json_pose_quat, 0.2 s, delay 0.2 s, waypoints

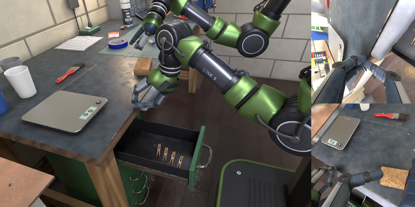R 600 -15 419, 49 38 -78, 50 -86 -11, 59, tips 0 27 116, 12 103 128, -12 103 128. L 532 130 319, 69 26 -67, -63 -24 -74, 0, tips 0 10 143, 12 -2 145, -12 -2 145. Camera 270 587 691, 32 -74 -59, -93 -35 -7
{"right": {"position": [0.600, -0.015, 0.419], "rotation": [0.135, -0.916, -0.227, -0.301], "gripper": 0.059, "thumb": [0.000, 0.027, 0.116], "index": [0.012, 0.103, 0.128], "middle": [-0.012, 0.103, 0.128]}, "left": {"position": [0.532, 0.130, 0.319], "rotation": [0.334, -0.753, 0.518, -0.230], "gripper": 0.000, "thumb": [0.000, 0.010, 0.143], "index": [0.012, -0.002, 0.145], "middle": [-0.012, -0.002, 0.145]}}

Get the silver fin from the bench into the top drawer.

{"right": {"rotation": [0.132, -0.916, -0.228, -0.302], "index": [0.012, 0.103, 0.129], "middle": [-0.012, 0.104, 0.128]}, "left": {"position": [0.530, 0.130, 0.325], "rotation": [0.338, -0.749, 0.519, -0.235], "thumb": [0.000, 0.007, 0.143], "index": [0.012, 0.000, 0.144], "middle": [-0.012, -0.001, 0.144]}}
